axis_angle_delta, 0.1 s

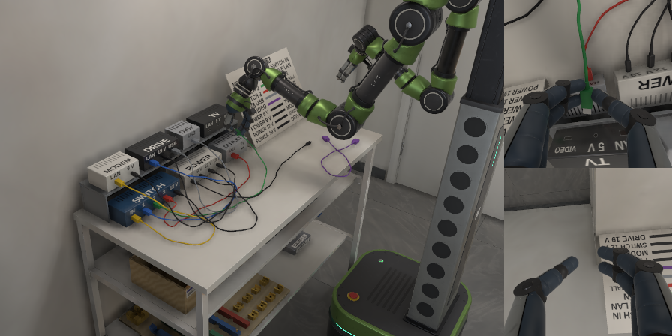R 497 -277 970, 44 0 -90, -1 100 0, 25, tips 0 -21 146, 12 20 146, -12 21 147. L 606 310 915, 6 -8 -99, 35 93 -5, 8, tips 0 12 144, 12 -12 146, -12 -14 146. Base. Camera -380 1651 1764, 49 -71 -51, -81 -58 3

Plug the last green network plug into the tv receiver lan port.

right position: 0.0 0.0 0.0; rotation: -0.99 0.13 -0.09 0.1; gripper: 2.5; thumb: 0.0 0.0 0.0; index: 0.0 0.0 0.0; middle: 0.0 0.0 0.0
left position: 3.8 3.6 0.4; rotation: 0.00 0.06 1.00 14.0; gripper: 0.0; thumb: 0.0 -1.5 -0.7; index: 0.0 1.4 -0.6; middle: 0.0 1.4 -0.6
base: 0.0 0.0 0.0
